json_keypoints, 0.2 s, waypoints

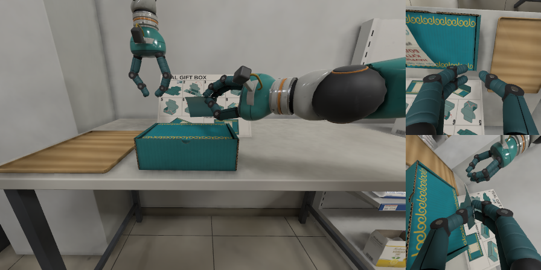R 565 23 169, 62 78 -6, 39 -24 89, 0, tips 0 -6 144, 12 4 146, -12 5 146. L 621 190 185, 0 0 -100, -7 100 0, 19, tips 0 19 146, 12 -18 146, -12 -18 146. Base. Head 5 18. Camera 196 8 194, 95 9 -30, 9 -100 0
{"right": {"points": [490.2, -71.3, 176.5, 560.7, 24.9, 160.0, 568.5, 20.2, 177.8], "thumb": [0.0, -6.1, 143.9], "index": [11.5, 4.1, 146.1], "middle": [-11.5, 5.2, 145.7]}, "left": {"points": [621.5, 189.6, 304.6, 619.9, 209.7, 184.7, 622.7, 170.4, 184.5], "thumb": [0.0, 18.7, 145.6], "index": [11.5, -17.8, 146.5], "middle": [-11.5, -17.8, 146.4]}, "base": [0.0, 0.0, 0.000], "head": [0.091, 0.308]}

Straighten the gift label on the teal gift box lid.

{"right": {"points": [490.2, -61.1, 175.2, 560.8, 34.9, 157.9, 568.6, 30.2, 175.7], "thumb": [0.0, 21.0, 125.8], "index": [11.5, -22.7, 130.2], "middle": [-11.5, -18.0, 131.4]}, "left": {"points": [622.1, 190.2, 304.9, 620.9, 210.6, 185.0, 623.7, 170.9, 184.8], "thumb": [0.0, 19.0, 145.7], "index": [11.5, -17.9, 146.2], "middle": [-11.5, -17.6, 147.1]}}
